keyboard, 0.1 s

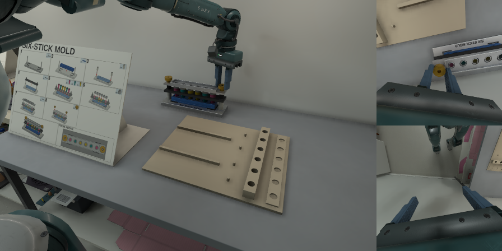R 62 -67 -117, 0 100 0, 8 0 100, 110. L 118 313 753, 0 100 0, -67 0 74, 28. Base. Camera 425, 0 54 84, 100 0 0

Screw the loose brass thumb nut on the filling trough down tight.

L> q2 z15
